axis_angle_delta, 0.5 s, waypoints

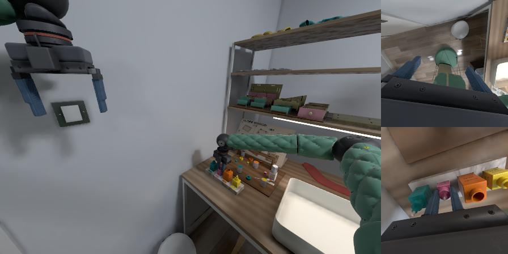R 758 -409 69, 1 0 -100, -94 -35 -1, 26. L 498 152 563, 0 0 -100, 0 -100 0, 110. Base. Camera 151 -27 626, 90 -26 -35, -27 -96 0

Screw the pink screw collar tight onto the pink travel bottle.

right position: 0.0 0.0 -0.1; rotation: 0.00 0.01 -1.00 8.5; gripper: 1.6
left position: 0.0 0.1 0.0; rotation: -0.80 -0.60 0.01 0.1
base: 0.0 0.0 0.0
